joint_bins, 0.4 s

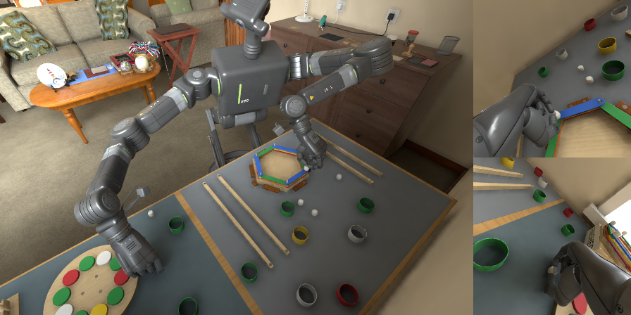R joints 86 60 -57 56 97 -68 -42, 641 -493 -1, 0 0 -100, 86 51 0, 5, tips 18 32 106, 18 60 108, 6 44 63, -10 42 57, -22 42 51. L joints 131 18 -111 115 76 -90 126, 501 58 52, 0 0 -100, -86 -50 0, 0, tips 18 -36 107, 19 -54 108, 6 -44 74, -10 -41 66, -21 -39 60. Torso joints 118. Base. Camera 940 -333 637, -68 20 -70, 31 95 -3

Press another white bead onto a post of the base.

128 127 128 127 128 128 128 0 128 128 128 128 128 128 128 128 128 127 129 127 128 128 128 124 127 125 128 123 130 131 1 128 125 128 128 128 128 128 128 128 128 128 128 128 128 128 128 128 128 128
